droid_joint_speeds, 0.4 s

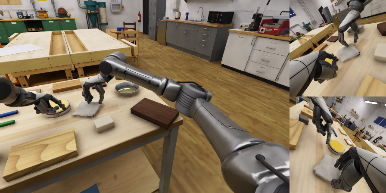R joints 70 40 -47 81 81 -66 -5, 782 -102 52, 2 8 -100, 59 80 8, 36, tips 14 24 134, 25 76 136, 6 77 135, -11 78 131. L joints 94 53 -89 81 -83 43 -156, 711 75 61, -6 -12 -99, -89 45 0, 0, tips 27 -85 102, 31 -119 132, 5 -44 70, -11 -40 64. Torso joints 576. Camera 137 -41 447, 75 -39 -53, -46 -89 0

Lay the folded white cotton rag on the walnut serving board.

[0.00, -0.01, 0.01, 0.01, 0.05, -0.01, -0.16, 0.63, -0.002, -0.014, 0.003, 0.000, 0.012, 0.003, 0.000, 0.007, 0.002, 0.000, 0.000, 0.000, 0.00, 0.00, 0.00, 0.00, 0.00, 0.00, 0.00, 1.00, 0.000, 0.000, 0.000, 0.000, 0.000, 0.000, 0.000, 0.000, 0.000, 0.000, 0.000, 0.000, 0.000]
